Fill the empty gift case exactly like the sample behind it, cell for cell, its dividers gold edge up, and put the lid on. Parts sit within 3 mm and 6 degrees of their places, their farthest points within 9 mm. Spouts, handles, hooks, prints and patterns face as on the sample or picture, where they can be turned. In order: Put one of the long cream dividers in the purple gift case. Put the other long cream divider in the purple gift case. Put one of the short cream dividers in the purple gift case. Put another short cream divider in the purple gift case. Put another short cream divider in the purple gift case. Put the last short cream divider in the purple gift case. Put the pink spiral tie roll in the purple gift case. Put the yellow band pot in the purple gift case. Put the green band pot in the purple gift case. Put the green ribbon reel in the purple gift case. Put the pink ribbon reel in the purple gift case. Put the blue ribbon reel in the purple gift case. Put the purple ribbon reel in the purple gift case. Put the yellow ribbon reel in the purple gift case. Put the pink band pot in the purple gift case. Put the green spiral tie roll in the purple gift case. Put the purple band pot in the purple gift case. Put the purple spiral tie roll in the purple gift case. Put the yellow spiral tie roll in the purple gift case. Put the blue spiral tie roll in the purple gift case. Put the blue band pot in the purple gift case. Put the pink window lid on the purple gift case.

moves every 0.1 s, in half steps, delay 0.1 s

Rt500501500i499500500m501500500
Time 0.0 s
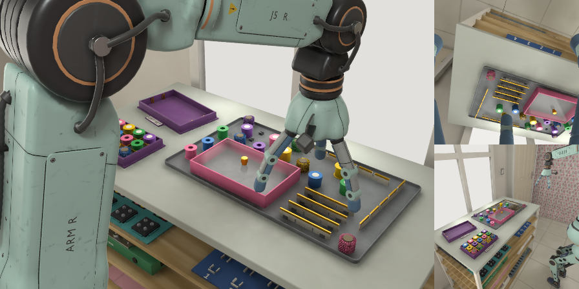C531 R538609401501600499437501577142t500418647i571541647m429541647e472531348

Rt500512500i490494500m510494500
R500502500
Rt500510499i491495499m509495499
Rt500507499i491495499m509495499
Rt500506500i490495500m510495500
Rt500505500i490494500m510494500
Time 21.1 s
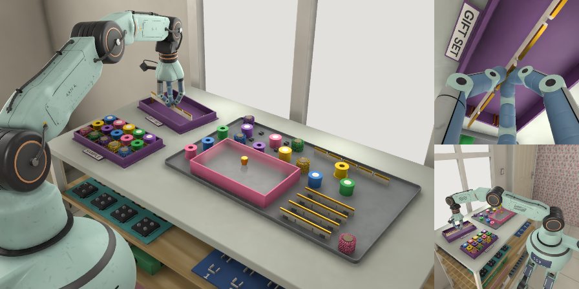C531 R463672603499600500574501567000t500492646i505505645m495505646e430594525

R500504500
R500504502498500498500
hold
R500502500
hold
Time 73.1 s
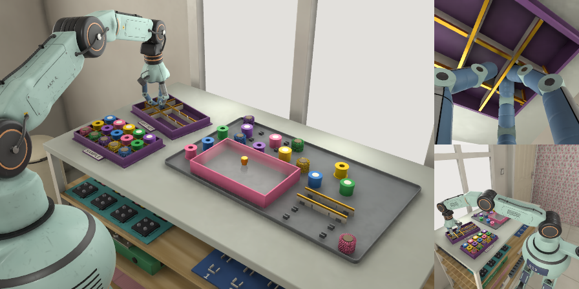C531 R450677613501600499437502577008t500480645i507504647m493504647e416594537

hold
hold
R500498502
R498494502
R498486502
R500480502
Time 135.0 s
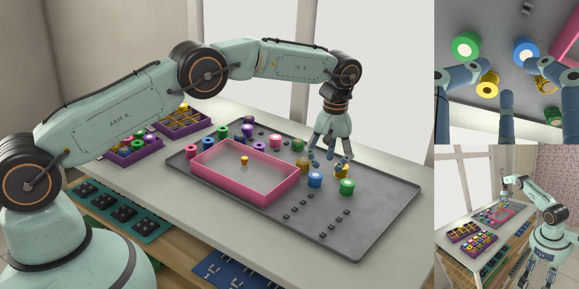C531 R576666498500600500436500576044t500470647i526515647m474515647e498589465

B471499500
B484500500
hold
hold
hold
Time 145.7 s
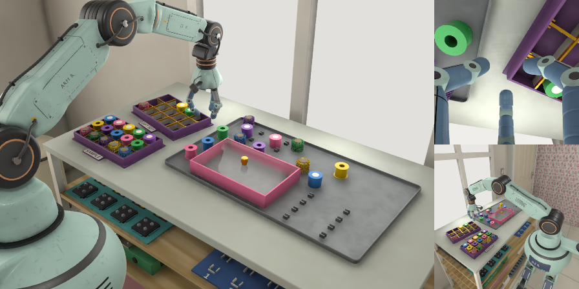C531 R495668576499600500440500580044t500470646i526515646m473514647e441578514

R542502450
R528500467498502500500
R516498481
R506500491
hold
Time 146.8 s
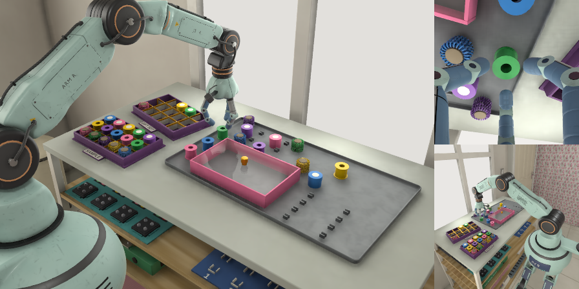C531 R505670564499600500442500582044t500470646i526515646m473514647e446576509

R500526500
R502516500
R500508500
R500502500
hold
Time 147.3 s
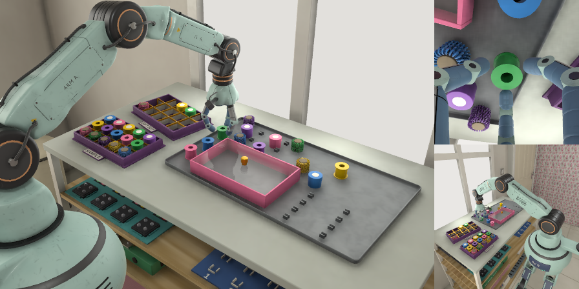C531 R505675564499600500442500582044t500470646i526515646m473514647e447578510

hold
Rt500504500i496497500m506498499
hold
Rt500504500m505498500
Rt500504500i496498500m504498500
Rt500504500i496498500m504498500
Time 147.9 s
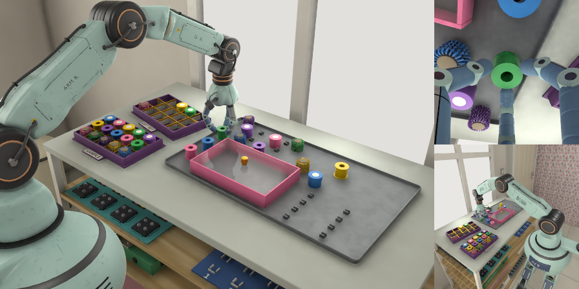C531 R505675564499600500442500582035t500474646i522513646m478513646e447578510

Rt500502500i500501500m500499500
Rt500501499i497498498m503498498
hold
Ri497498499
R500492500i498499500m502499500
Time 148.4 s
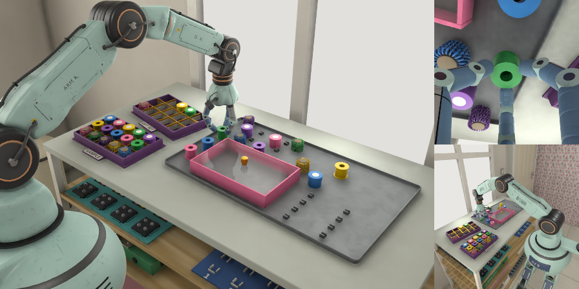C531 R505675564499600500442500582032t500475646i521512646m480512646e447578510

R498480502
R493464505
R484454509
R460458522
R437470535
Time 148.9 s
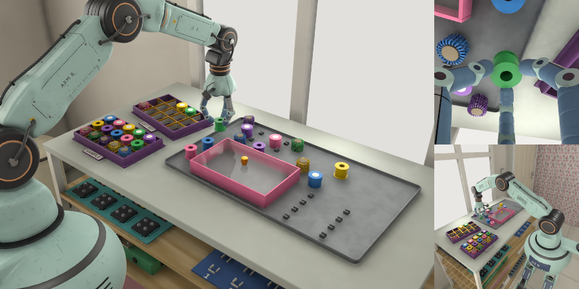C531 R502666565500600500442500582033t500475646i521512647m480512647e445575509

R421484544
R418494547
R427498543
R442502532
R460500522502500500500
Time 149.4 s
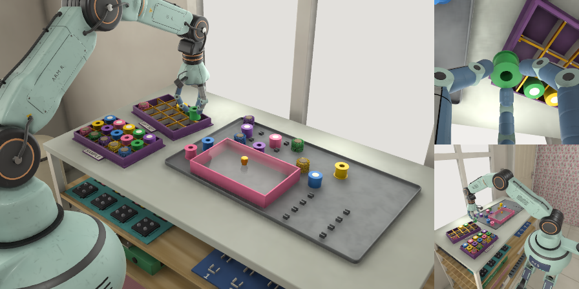C531 R481663577500600500442500582033t500475646i521512647m480512647e432570514

R475500513
R489500504
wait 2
R502500500
Ri498498499m503499499
R500502500
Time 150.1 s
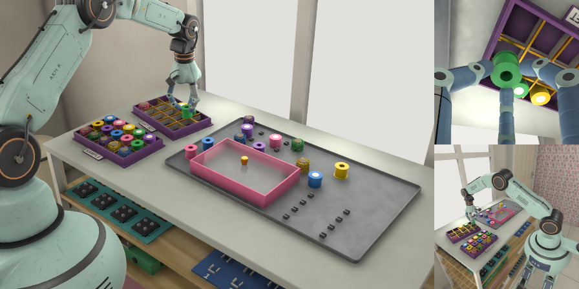C531 R477663579500600500442500582033t500475646i521512647m480512647e430569514

R500508500
R500518502
R500528502498500498500
R500532502
R498534502
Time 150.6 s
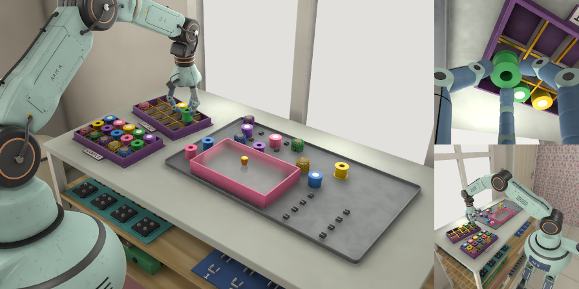C531 R477667579500600500442500582033t500475646i521512647m480512647e430571515

R500530500
R500516500
R500508500
R500506500
hold
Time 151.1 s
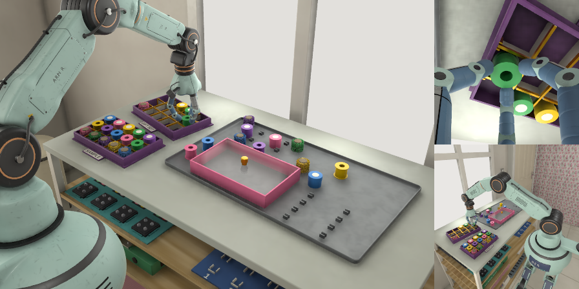C531 R477673579501600500442501582033t500475646i521512647m480512647e431573517

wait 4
R500500498
hold
hold
hold
Rt500501500i499499499m501499499
Rt500499500i499500500m501500500
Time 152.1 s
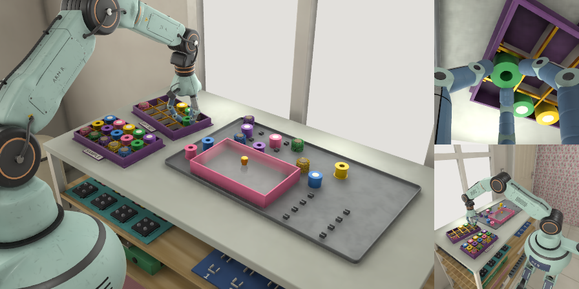C531 R477674579501600500442501582033t500475646i521512647m480512647e431573517

Rt500498500i502501500m498501500
Rt500496500i504502500m496502500
Rm496502500
Ri503502500m496502500
hold
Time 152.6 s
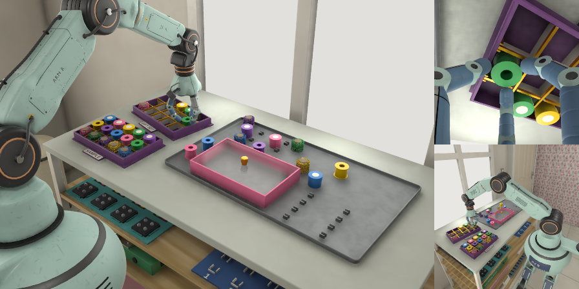C531 R477674579501600500442501582040t500471646i525513647m477514647e431573517

hold
R500494500i500501500
R500486500
R499480494
R502476482500498500500
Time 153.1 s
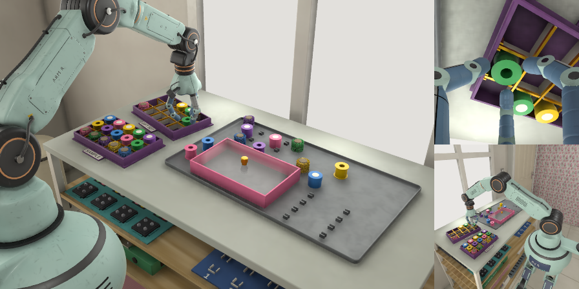C531 R477672579501600500442501582043t500470646i526515647m474515647e431573517

R504480462500494500500
R507486440500490500500
R510492418500486500500
R511496406500482500500
R512498402500482502500
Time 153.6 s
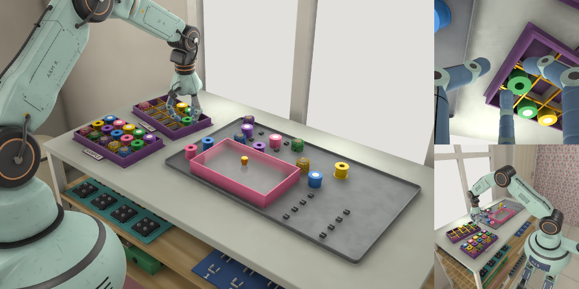C531 R479668566501600500437500577043t500470646i526515647m474515647e429563509

R510500400500482502500
R510502410498484500500
R509500424498486500500
R506500444498490500500
R503500466
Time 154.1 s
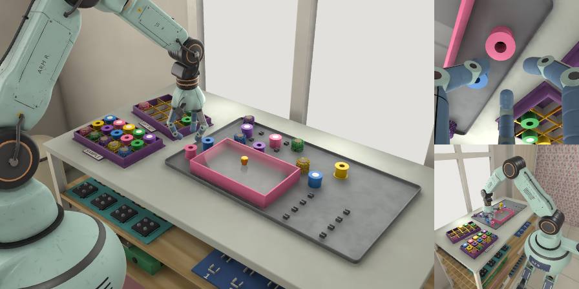C531 R481668541500600501425500566043t500470646i526515647m474515647e429552497

R502500482
hold
R500500500500498500500
hold
hold
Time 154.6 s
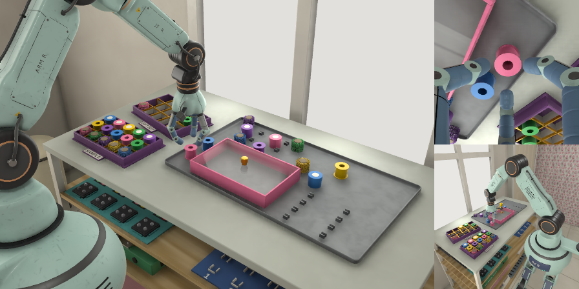C531 R482668536500600500423500564043t500470646i526515647m474515647e429551495

hold
R498506500
R498514500
R498522500
R500528500
R500526500
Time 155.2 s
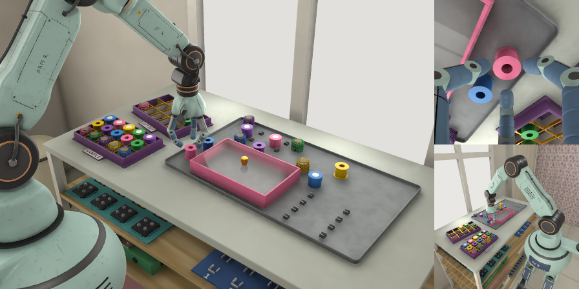C531 R481671536500600500423500564043t500470646i526515647m474515647e431552497

R500518500
hold
hold
hold
Rt500504500i496497500m505497500
hold
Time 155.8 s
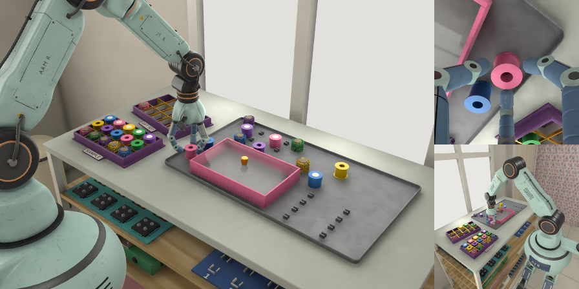C531 R481675536500600500423500564043t500470646i526515647m474515647e431553498

Rt500504500i496497500
Rt500504500i495498500m505497500
Rt500504500i495498500m505497500
Rt500501500i498499499m502499499
Rt500501499i497498498m503498498
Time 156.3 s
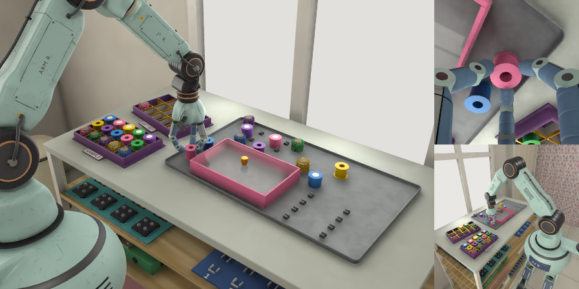C531 R481675536500600500423500564032t500475647i521512647m480512648e431553498

hold
R500496500t500502499i498498499
R500488500i498499499m502499499
R499472504500498500500
R498456510500494500500
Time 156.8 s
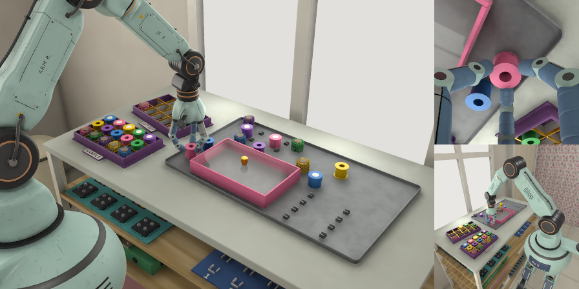C531 R481672536500600500423500564033t500475647i521512646m480512647e430552497

R493450531500486500500
R487458559500478502500
R482472582500472502500
R479486594500468500500
R476496597500466500500
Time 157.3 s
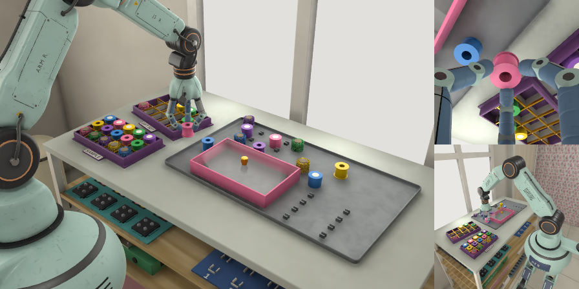C531 R478662551500600500413500549033t500475647i521512646m480512647e427552499

R476500597502466500500
R476502597502468500500
R479502596502470500500
R481504586502472500500
R484504572502476500500
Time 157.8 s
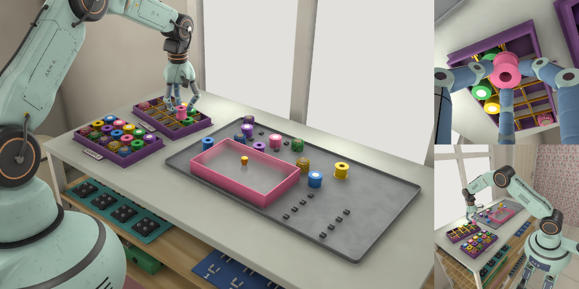C531 R472662577500600500402500520033t500475647i521512646m480512647e427564512

R488504553502484500500
R493504533500490500500t500503499i499498499m502498499
R496504518
hold
R500500502502500498500
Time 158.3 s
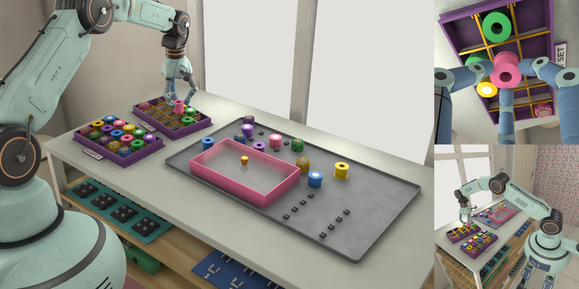C531 R470663588500600499400500509033t500475646i522511646m480512647e427573519

hold
hold
R500506500
R500512500
R498522500
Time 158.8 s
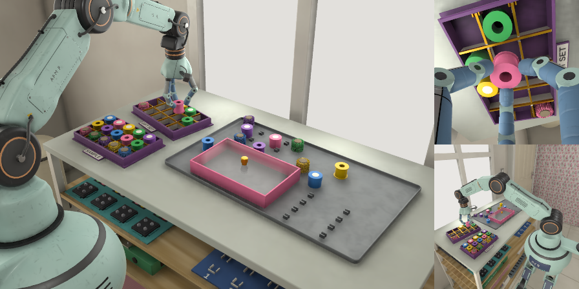C531 R470664588500600500400500509033t500475646i522511646m480512646e427573519

R498532500
R500536502
R500534500
R500524500
R500512500
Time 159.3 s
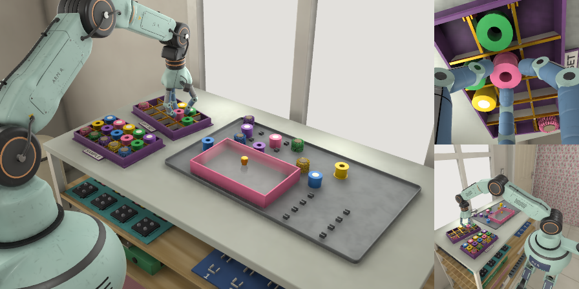C531 R470672588500600500400500509033t500475646i522511646m480512646e427576520

R500506500
R500504500
Ri497499500
hold
hold
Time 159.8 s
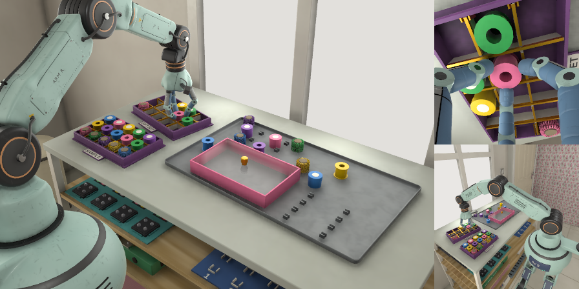C531 R470674588500600500400500509033t500475646i522512647m480512646e428577521

Rt500501500i499499500m501499500
Rt500499500i500500499m501500500
Rt500498500i502501499m498501500
Rt500496500i504502500m496502500
Rt500496500i504502500
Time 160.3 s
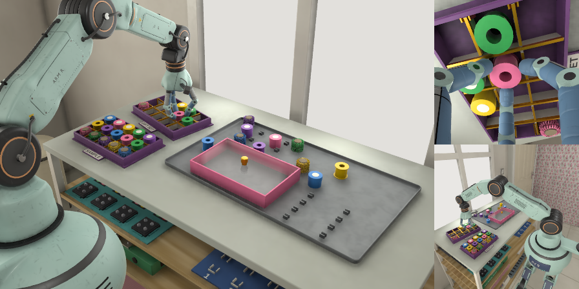C531 R470674588500600500400500509035t500473647i522512646m479512647e428577521

Rt500498500m496502500
Rt500499500i501501500
hold
R500496500i500501500
R500486500
R504478493
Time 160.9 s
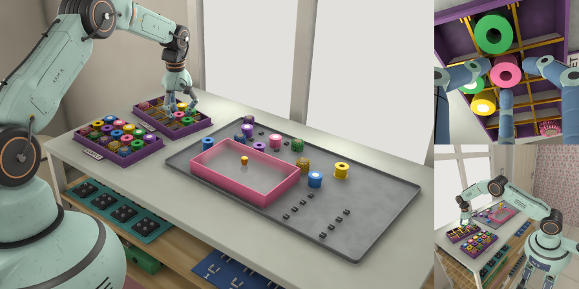C531 R470673588500600500400500509043t500470647i525514646m474515647e427576521

R511476478
R524480458498496500500
R537486436500492500500
R548492421500490500500
R553498411500488500500
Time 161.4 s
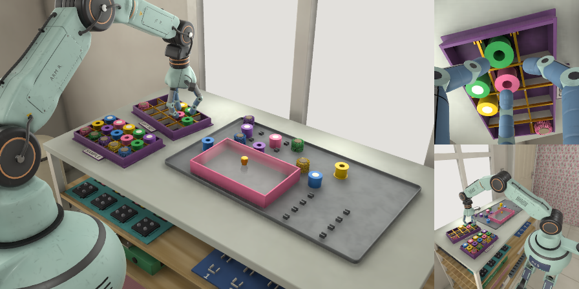C531 R476668577500600500400500505043t500470647i526515646m474515647e430568513

R553500407500488500500
R553500409500488500500
R550500415498490500500
R540500429498492500500
R530500447500494500500
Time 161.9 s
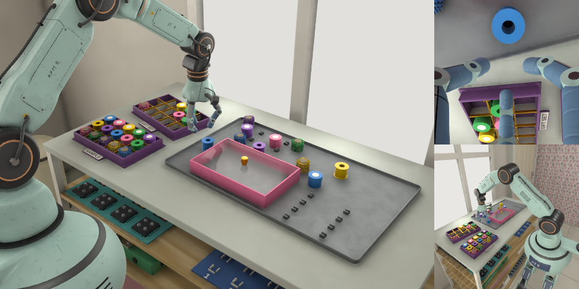C531 R489668555500600500400500495043t500470647i526515646m474515647e435561504

R520500466500496500500
R511500480498498500500
R504500493
hold
hold
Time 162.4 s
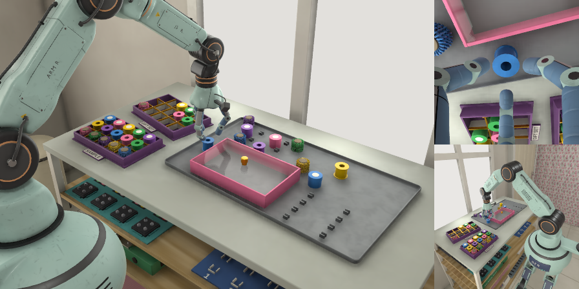C531 R494668546500600500400500491043t500470647i526515646m474515647e437559500

R502506500
R502514500
R500522502
R498528502
R500524500
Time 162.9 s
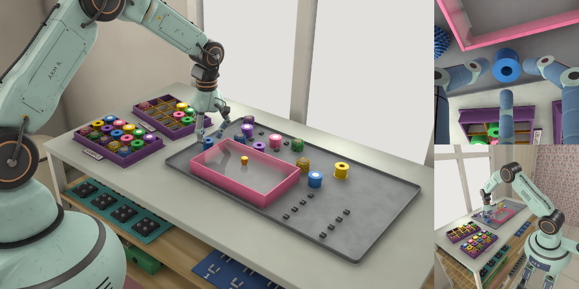C531 R494672546500600500400500491043t500470647i526515646m474515647e438561501

R500516500
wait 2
R500500500
hold
Rt500505500i496498500m505498500
hold
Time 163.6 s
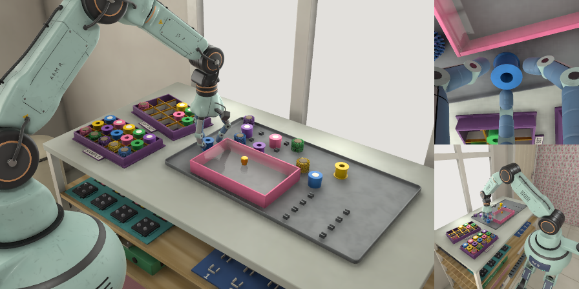C531 R494675546500600500400500491043t500470647i525515646m474515647e439562502

Rt500505500i496498500m505497500
Rt500505500i496497500m505497500
Rt500505500i496497500m505497500
Rt500502499i498499499m503498499
R500498500i497499499m503498498
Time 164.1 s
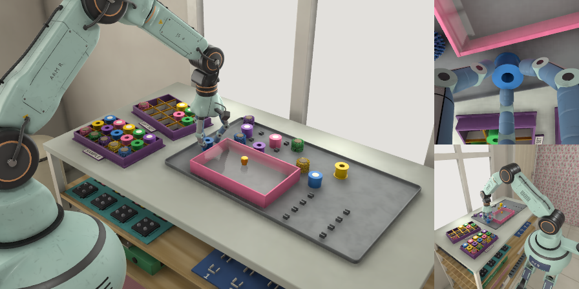C531 R494675546500600500400500491032t500476647i522512647m479512648e439562502

R500490500i497499498
R500478502
R494462509500502500500
R487450522500504500500
R471454549500506500500
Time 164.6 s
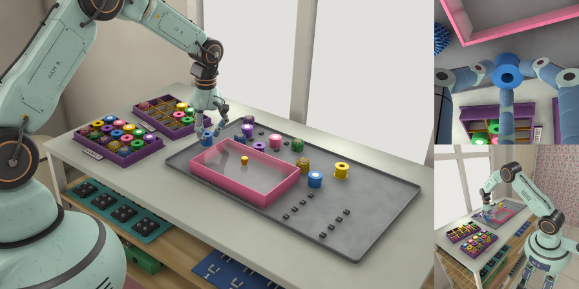C531 R493668548500600500400500492032t500476647i521512646m479512647e437560501

R455466572500506500500
R446482586500508500500
R443494592500510502500
R443500592500508502500
R442502594500508500500
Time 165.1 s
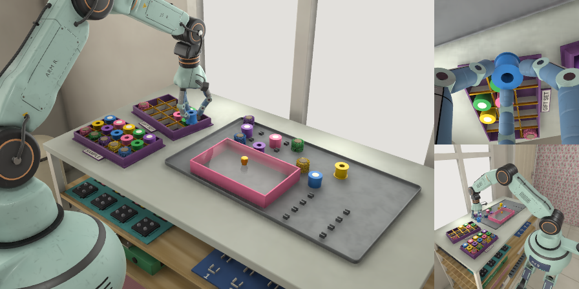C531 R480662569500600499400500500032t500476647i521512646m479512647e430562508

R445502590502508500500
R445502590502508500500
R452502577502508500500
R461504563500506500500
R474506543500504500500
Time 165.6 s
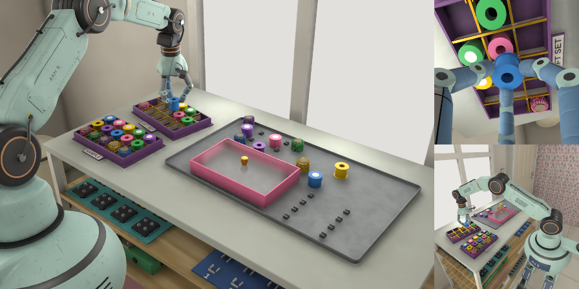C531 R466663592500600500400500507032t500476647i521512646m479512647e425573520

R484506527
R493502511
R498502502502500502500
R500500500
hold
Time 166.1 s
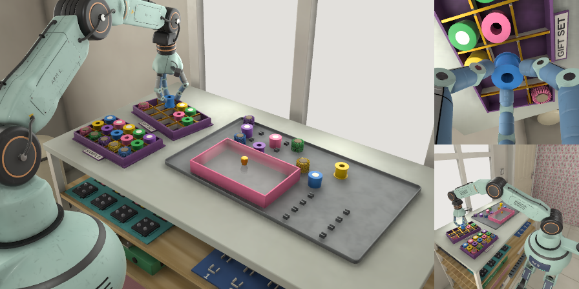C531 R462663597499600500400499509032t500476647i521512646m479512647e424579523

hold
R500504500
R502512500500500498500
R502522500
R500532500
R500536500
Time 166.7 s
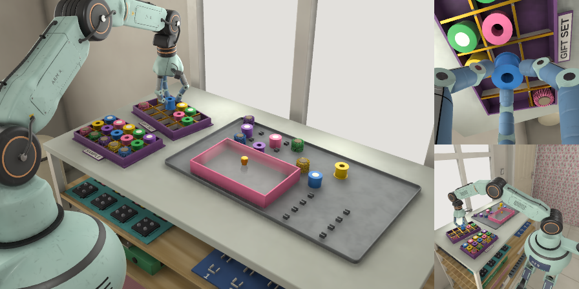C531 R463666597500600500400500509032t500476647i521512646m479512647e424579524

R500536500
R500524500
R500512500
R500504500
R500504500
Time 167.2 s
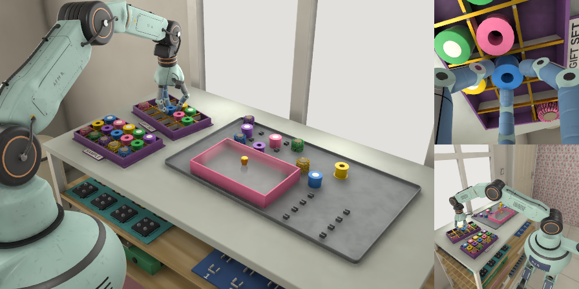C531 R463674597500600500400500509032t500476647i521512646m479512647e425582525

hold
hold
hold
Rt500501500i499500500m502499500
Rt500501500i499500500m501500500
Rt500498500i502501500m498501500
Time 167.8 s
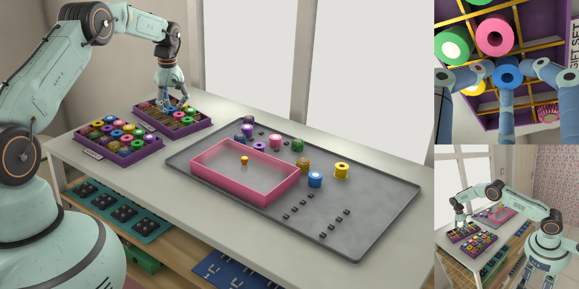C531 R463674597500600500400500509033t500476647i522513646m479512647e425582525

Rt500495500i504502500m496502500
Rt500495500i504502500
Ri502501500m496502500
Ri501501500
hold
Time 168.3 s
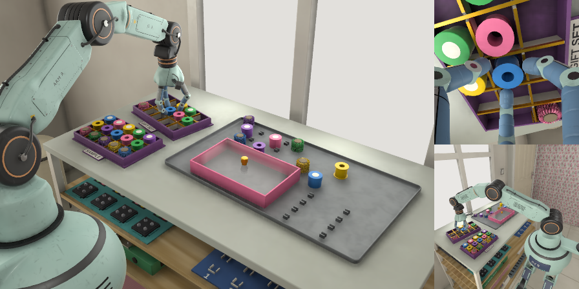C531 R463674597500600500400500509043t500470647i525514646m475514647e425582525

R500496500
R500486500
R505478495498502500500
R515476487498506500500
R530480476500514500500
